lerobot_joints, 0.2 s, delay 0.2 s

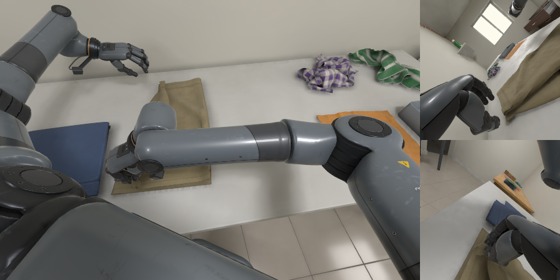R joints 80 3 -81 103 78 -49 -3, 233 301 843, -1 2 -100, -47 88 3, 0, tips 17 41 122, 24 56 125, 6 58 125, -13 51 121. L joints 31 77 -20 57 140 -77 -94, 589 502 902, 39 -31 -87, -35 82 -45, 36, tips 16 -21 124, 26 -73 125, 6 -73 124, -15 -73 121. Torso joints 565. Base. Head 22 54. Camera 118 27 1310, 54 22 -81, 37 -93 0
{"right_j1.pos": 80.4, "right_j2.pos": 3.0, "right_j3.pos": -80.6, "right_j4.pos": 103.3, "right_j5.pos": 77.9, "right_j6.pos": -49.5, "right_j7.pos": -3.5, "right_grip.pos": 0, "right_thumb_x.pos": 17.2, "right_thumb_y.pos": 41.5, "right_thumb_z.pos": 121.9, "right_index_x.pos": 24.3, "right_index_y.pos": 56.0, "right_index_z.pos": 124.6, "right_middle_x.pos": 5.6, "right_middle_y.pos": 58.2, "right_middle_z.pos": 125.1, "right_ring_x.pos": -12.9, "right_ring_y.pos": 50.9, "right_ring_z.pos": 121.0, "left_j1.pos": 31.0, "left_j2.pos": 76.5, "left_j3.pos": -19.6, "left_j4.pos": 56.7, "left_j5.pos": 140.0, "left_j6.pos": -77.2, "left_j7.pos": -93.6, "left_grip.pos": 37, "left_thumb_x.pos": 16.3, "left_thumb_y.pos": -21.0, "left_thumb_z.pos": 123.5, "left_index_x.pos": 25.9, "left_index_y.pos": -72.9, "left_index_z.pos": 124.7, "left_middle_x.pos": 5.6, "left_middle_y.pos": -73.1, "left_middle_z.pos": 124.2, "left_ring_x.pos": -14.9, "left_ring_y.pos": -73.3, "left_ring_z.pos": 121.1, "t1.pos": 564.8, "forward.pos": 0.0, "left.pos": 0.0, "turn_left.pos": 0.0, "pan.pos": 21.8, "tilt.pos": 54.4}

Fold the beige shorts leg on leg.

{"right_j1.pos": 80.6, "right_j2.pos": 2.8, "right_j3.pos": -80.6, "right_j4.pos": 103.2, "right_j5.pos": 77.8, "right_j6.pos": -49.5, "right_j7.pos": -3.2, "right_grip.pos": 14, "right_thumb_x.pos": 16.8, "right_thumb_y.pos": 30.5, "right_thumb_z.pos": 124.1, "right_index_x.pos": 24.4, "right_index_y.pos": 61.6, "right_index_z.pos": 124.7, "right_middle_x.pos": 5.6, "right_middle_y.pos": 61.4, "right_middle_z.pos": 124.1, "right_ring_x.pos": -14.1, "right_ring_y.pos": 60.8, "right_ring_z.pos": 120.9, "left_j1.pos": 31.1, "left_j2.pos": 76.5, "left_j3.pos": -19.6, "left_j4.pos": 56.5, "left_j5.pos": 139.9, "left_j6.pos": -77.3, "left_j7.pos": -93.7, "left_grip.pos": 37, "left_thumb_x.pos": 16.5, "left_thumb_y.pos": -21.4, "left_thumb_z.pos": 123.6, "left_index_x.pos": 25.6, "left_index_y.pos": -73.0, "left_index_z.pos": 124.6, "left_middle_x.pos": 5.6, "left_middle_y.pos": -73.2, "left_middle_z.pos": 124.2, "left_ring_x.pos": -14.7, "left_ring_y.pos": -72.6, "left_ring_z.pos": 121.0, "t1.pos": 564.8, "forward.pos": 0.0, "left.pos": 0.0, "turn_left.pos": 0.0, "pan.pos": 21.7, "tilt.pos": 54.4}
